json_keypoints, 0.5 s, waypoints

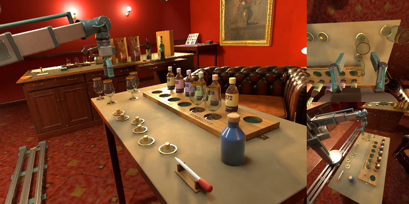R 604 -381 152, 0 0 -100, 80 60 -1, 69. Base. Camera -310 -791 309, 93 21 -31, 19 -98 -9
{"arm": {"points": [604.2, -380.5, 272.2, 567.9, -407.7, 152.5, 639.4, -354.4, 151.9]}, "base": [0.0, 0.0, 0.000]}

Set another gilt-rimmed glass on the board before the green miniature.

{"arm": {"points": [611.0, -362.8, 269.4, 575.0, -389.5, 149.5, 646.4, -336.1, 149.3]}, "base": [0.1, 0.1, 0.000]}
